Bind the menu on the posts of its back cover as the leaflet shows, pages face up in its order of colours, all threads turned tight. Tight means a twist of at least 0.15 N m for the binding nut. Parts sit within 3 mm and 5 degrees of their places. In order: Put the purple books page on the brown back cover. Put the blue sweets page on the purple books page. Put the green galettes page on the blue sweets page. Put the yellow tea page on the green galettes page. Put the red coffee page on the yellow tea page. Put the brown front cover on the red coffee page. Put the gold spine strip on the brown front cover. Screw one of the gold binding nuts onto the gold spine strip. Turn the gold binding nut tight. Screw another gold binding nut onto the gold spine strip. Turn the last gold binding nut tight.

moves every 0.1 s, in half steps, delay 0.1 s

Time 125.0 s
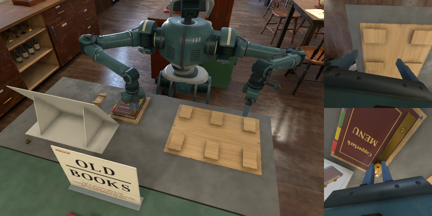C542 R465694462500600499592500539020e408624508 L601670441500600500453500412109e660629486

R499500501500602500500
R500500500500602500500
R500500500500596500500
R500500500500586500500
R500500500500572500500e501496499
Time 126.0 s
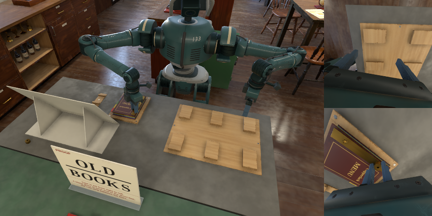C542 R465694462500600499559499419020e407625508 L602670441500600500453500412109e660628486

R500498500500502500520
R500490500
R500474500
R500446500
R500426500
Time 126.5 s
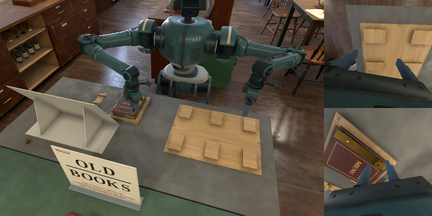C542 R465690462500600499558499419040e407624509 L601670441500600500453500412109e660628486

R500428500
R500444500
R499468499
R499486499
hold
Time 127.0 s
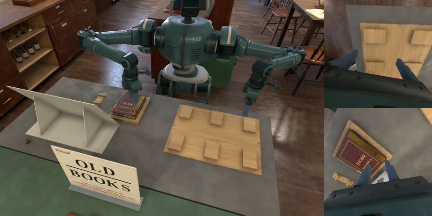C542 R465675462500600499558499419040e407619510 L602670441500600500453500412109e660628486

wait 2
B500499501
B499497503
B497493506
B495489509
B494485512
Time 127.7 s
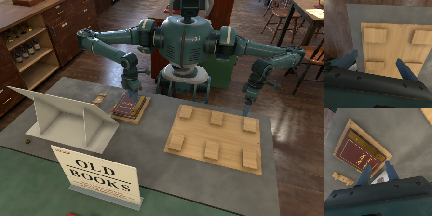C542 R465675462500600499559500419040e406618510 L601670443500600500454500411109e659628488

R500500500 B493481514
B492478517
B491475519
B490472522
B489469524
